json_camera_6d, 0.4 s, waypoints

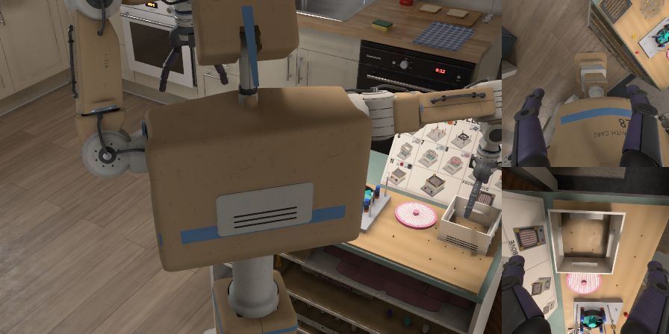R 649 95 1630, 1 83 56, -55 47 -69, 126, tips 0 -96 132, 0 99 131. L -136 -201 1346, 2 83 56, 97 -14 18, 126, tips 0 75 146, 0 -74 147. Base. Camera 1148, -2 -83 -56
{"right": {"position": [0.649, 0.095, 1.630], "rotation": [0.835, 0.297, -0.462, -0.549, 0.472, -0.689], "gripper": 0.126, "thumb": [0.000, -0.096, 0.132], "index": [0.000, 0.099, 0.131]}, "left": {"position": [-0.136, -0.201, 1.346], "rotation": [-0.225, -0.543, 0.809, 0.974, -0.140, 0.177], "gripper": 0.126, "thumb": [0.000, 0.075, 0.146], "index": [0.000, -0.074, 0.147]}, "base": [0.000, 0.000, 0.000]}

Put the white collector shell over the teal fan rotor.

{"right": {"position": [0.649, 0.100, 1.633], "rotation": [0.835, 0.297, -0.462, -0.550, 0.472, -0.689], "gripper": 0.126, "thumb": [0.000, -0.090, 0.136], "index": [0.000, 0.089, 0.137]}, "left": {"position": [-0.136, -0.201, 1.345], "rotation": [-0.225, -0.543, 0.809, 0.974, -0.141, 0.177], "gripper": 0.126, "thumb": [0.000, 0.075, 0.146], "index": [0.000, -0.074, 0.147]}, "base": [0.000, 0.000, 0.000]}
